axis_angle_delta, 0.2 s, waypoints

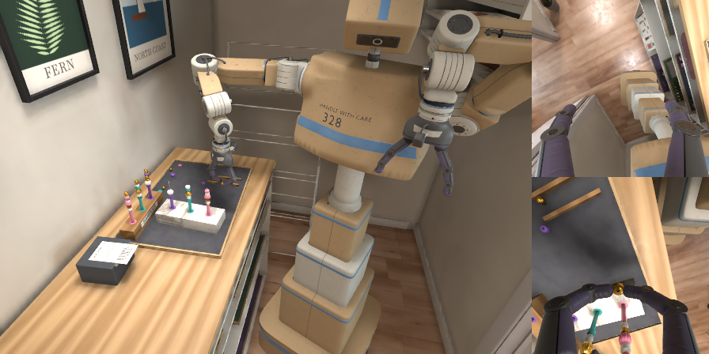R 289 -370 124, 0 0 -100, -2 100 0, 11, tips 0 -17 130, 0 11 130. L 334 237 418, 0 0 -100, 0 -100 0, 126, tips 0 75 146, 0 -74 147. Base. Camera 1030 308 806, -70 -46 -54, -57 82 4

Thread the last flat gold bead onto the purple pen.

right position: 4.8 -2.3 2.4; rotation: 0.00 0.01 -1.00 8.0; gripper: 0.0; thumb: 0.0 0.2 -0.1; index: 0.0 -0.4 -0.1
left position: 0.0 0.1 0.0; rotation: -0.34 0.92 0.19 0.1
base: 0.0 0.0 0.0
